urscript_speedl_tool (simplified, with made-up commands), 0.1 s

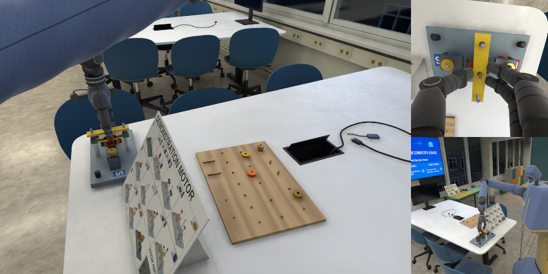R -351 517 825, -1 100 4, -35 -4 94, 21, tips 0 -22 176, 15 22 177, -15 21 178. Base. Camera 650, 0 56 83, 100 1 0

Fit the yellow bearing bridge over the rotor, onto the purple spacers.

speedl(in_tool([0.000, 0.000, 0.008, 0.00, 0.00, 0.00]), a=5)
rq_move(244)
set_thumb([0.000, -0.060, 0.020])
set_index([0.000, 0.050, 0.015])
set_middle([0.000, 0.050, 0.015])
set_base([0.000, 0.000, 0.00])
